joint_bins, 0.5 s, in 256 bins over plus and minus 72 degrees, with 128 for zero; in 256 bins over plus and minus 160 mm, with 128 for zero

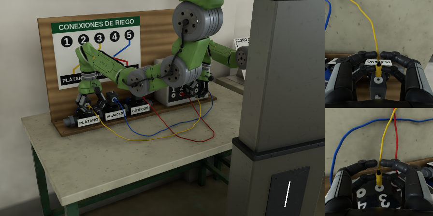R joints -5 31 26 34 160 112 49, 621 -79 68, -5 28 -96, -16 95 28, 4, tips 18 -10 131, 18 10 131, -18 12 131, -18 -13 131. L joints 30 19 34 53 49 -133 -60, 524 459 110, 0 0 -100, -19 98 0, 5, tips 19 10 131, 18 -11 131, -18 -12 131, -18 12 131. Torso joints 745. Base. Camera -801 646 704, 85 -33 -40, -36 -93 1

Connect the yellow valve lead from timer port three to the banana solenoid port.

128 136 121 123 130 123 129 9 128 128 128 128 128 128 128 127 127 128 129 127 127 133 124 125 126 131 126 10 128 128 128 128 128 128 128 128 127 128 126 127 128 128 128 128
